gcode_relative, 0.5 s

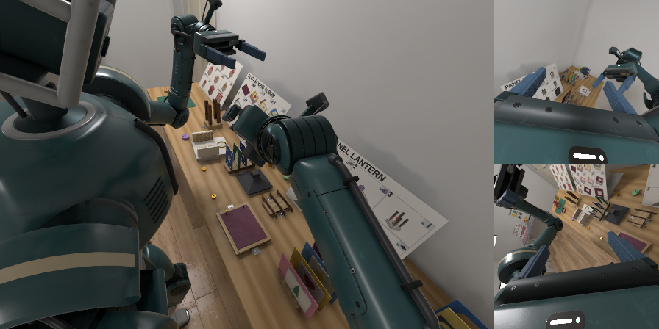R 323 14 458, 9 86 -51, 71 -42 -57, 110. L 374 194 547, 52 -84 -13, -84 -53 6, 110. Base. Camera 164 -336 714, 31 69 -66, 93 -35 7

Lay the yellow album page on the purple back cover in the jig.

T1 G91 G1 X-13.0 Y-6.3 Z-19.0 A-5.0 B1.6 C4.1 S110.0
